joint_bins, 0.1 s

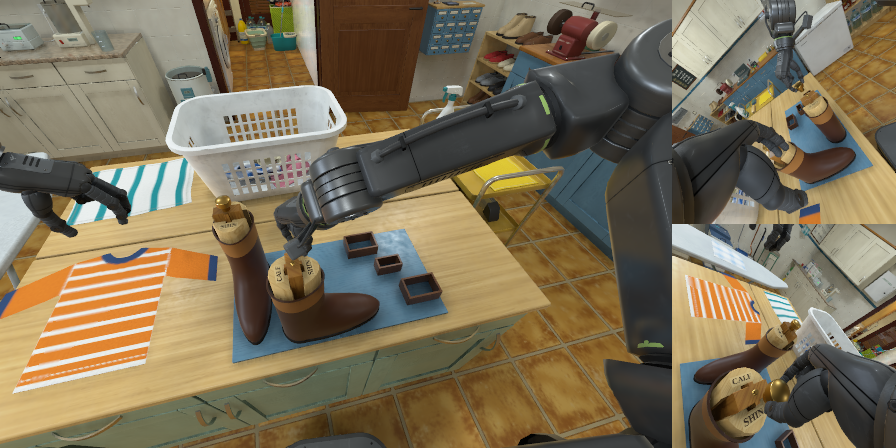R joints 114 25 -112 124 66 -51 70, 426 32 343, 0 -1 -100, 75 66 -1, 15, tips 15 20 105, 13 58 105, 5 37 53, -8 36 47, -18 35 43. L joints 118 81 -104 107 123 -74 -43, 434 319 419, -1 0 -100, -38 93 1, 52, tips 13 -7 105, 20 -72 105, 6 -72 105, -8 -34 55, -18 -33 50. Torso joints 897. Base. Head -6 48. Camera 133 -6 716, 66 -7 -74, -10 -100 0

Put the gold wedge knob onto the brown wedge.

128 127 126 128 127 130 127 1 128 128 128 128 128 128 128 128 128 128 128 128 128 128 128 128 128 128 128 128 128 128 166 128 128 128 128 128 128 128 128 128 128 128 128 128 128 128 128 128 128 128 128 128
